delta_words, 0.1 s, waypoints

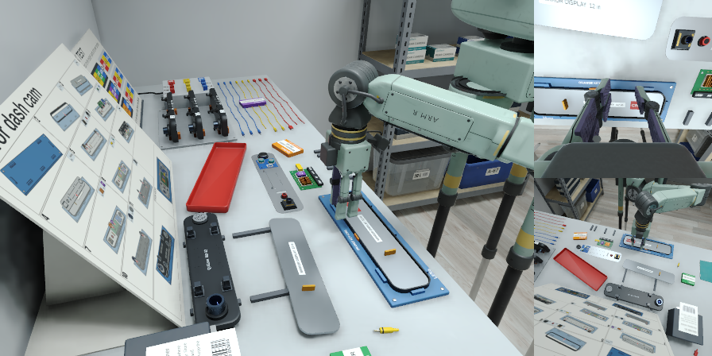R 142 447 636, -1 100 0, -29 0 96, 39. Base. Camera 507, -1 52 86, 100 2 0

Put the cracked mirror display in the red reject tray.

R right 43 near 58 ccw 3 close 18 B500500500
